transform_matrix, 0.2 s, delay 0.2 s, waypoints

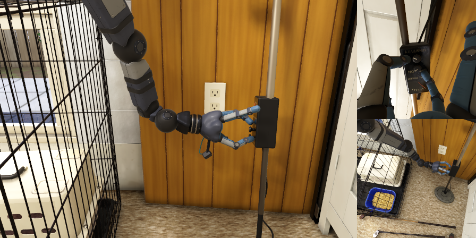R 61 464 416, 38 92 -14, -71 38 59, 40, tips 0 -28 147, 112 0 131, 0 27 147, -115 0 128. Base. Camera 752 -51 791, -86 35 -37, 39 92 -2
matrix: -0.598 -0.708 0.376 0.061 0.123 0.382 0.916 0.464 -0.792 0.594 -0.141 0.416; gripper: 0.040; thumb: 0.000 -0.028 0.147; index: 0.112 0.000 0.131; middle: 0.000 0.027 0.147; ring: -0.115 0.000 0.128
base: 0.000 0.000 0.000

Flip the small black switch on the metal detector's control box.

matrix: -0.587 -0.717 0.377 0.059 0.118 0.385 0.915 0.460 -0.801 0.582 -0.141 0.416; gripper: 0.038; thumb: 0.000 -0.027 0.147; index: 0.114 0.000 0.129
